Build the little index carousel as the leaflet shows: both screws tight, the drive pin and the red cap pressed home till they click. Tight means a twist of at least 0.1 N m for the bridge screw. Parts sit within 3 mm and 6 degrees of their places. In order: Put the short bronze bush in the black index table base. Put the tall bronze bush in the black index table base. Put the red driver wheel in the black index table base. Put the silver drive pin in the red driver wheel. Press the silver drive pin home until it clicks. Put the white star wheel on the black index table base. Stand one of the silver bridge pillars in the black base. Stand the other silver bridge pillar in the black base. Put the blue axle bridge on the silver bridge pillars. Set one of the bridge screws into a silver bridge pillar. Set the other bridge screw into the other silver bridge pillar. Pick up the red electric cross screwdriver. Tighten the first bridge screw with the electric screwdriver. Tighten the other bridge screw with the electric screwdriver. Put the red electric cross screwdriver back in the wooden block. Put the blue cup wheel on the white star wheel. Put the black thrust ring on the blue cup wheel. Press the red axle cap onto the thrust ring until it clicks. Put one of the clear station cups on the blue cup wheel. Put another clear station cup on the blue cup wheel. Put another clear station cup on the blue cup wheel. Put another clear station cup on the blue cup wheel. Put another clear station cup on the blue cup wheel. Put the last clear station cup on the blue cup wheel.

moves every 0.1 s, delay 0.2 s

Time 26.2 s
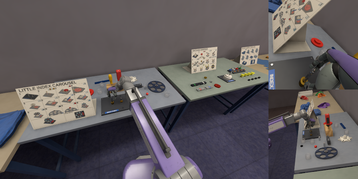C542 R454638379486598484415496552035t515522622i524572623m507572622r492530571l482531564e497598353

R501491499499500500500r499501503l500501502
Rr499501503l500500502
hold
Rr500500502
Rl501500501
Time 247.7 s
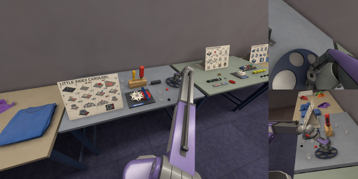C542 R616652451500600500493500600023t515528622i523566623m505566623r492528566l483530557e611604401

R474450485500496500500
R463461479500495500500
R456473475500494501500
R451483472500494501500
R450488472500493500500
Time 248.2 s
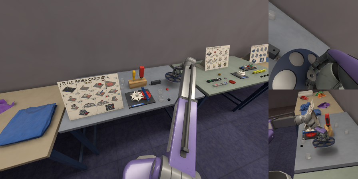C542 R606630446500600500488500599023t515528622i523566623m505566623r492528564l483531557e603585396

R450491471500493500500
R450492472500493501500
R449492471499493501500
R450492472499493500500
R450492471500493500500
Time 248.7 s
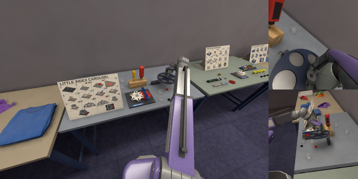C542 R580625432500600501476499597023t515528622i523566623m505566623r492528564l483531557e583581382

R450492471500493501500
R450492472500493501500
R450492472500493501500
R450492471499493501500
R450492472499493501500
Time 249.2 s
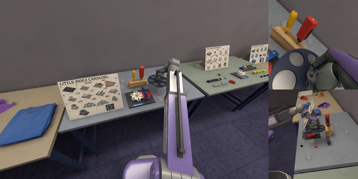C542 R554622417500600500464500593023t515528622i523566623m505566623r492528564l483531557e563580369

R450491472500493501500t503533484
R450491471500492500500
R450492471500492500500
R451493472500493501500
R457500475500494501500
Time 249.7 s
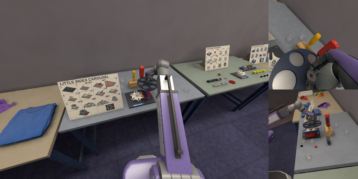C542 R528622405500600500453500588023t515528622i523566623m505566623r492528564l483531557e544581359

R464508479499495501500
R477513487499497501500
R490512494
R499506499
hold
